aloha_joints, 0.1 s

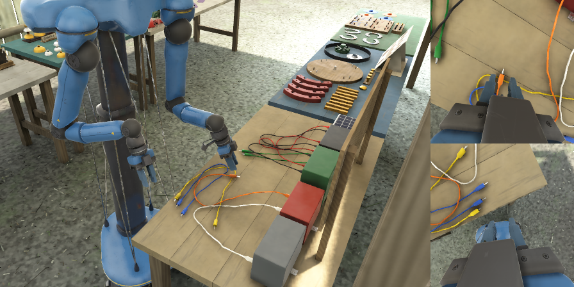R joints -28 -31 139 -11 -87 27, 310 -142 117, 40 0 -91, 0 -100 0, 30. L joints -9 -12 118 -16 -88 41, 430 224 74, 34 22 -91, 56 -83 0, 30. Torso joints 773. Base. Camera 1254 -770 1079, -57 60 -57, 71 70 4
[-0.149, -0.207, 2.063, -0.276, -1.537, 0.708, 0.32, -0.491, -0.543, 2.433, -0.194, -1.520, 0.464, 0.32, 0.773, 0.000, 0.000, 0.000]

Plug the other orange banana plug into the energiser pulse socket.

[-0.157, -0.212, 2.051, -0.284, -1.521, 0.710, 0.20, -0.490, -0.542, 2.433, -0.193, -1.520, 0.463, 0.32, 0.773, 0.000, 0.000, 0.000]
